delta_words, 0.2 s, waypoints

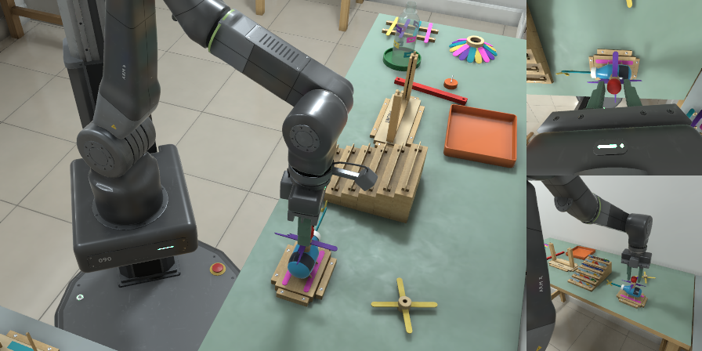R 71 765 690, 0 100 0, -25 0 -97, 34. Camera 1685, 0 68 73, 100 0 0

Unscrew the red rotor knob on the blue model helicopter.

R right 0 tipaway 0 close 34
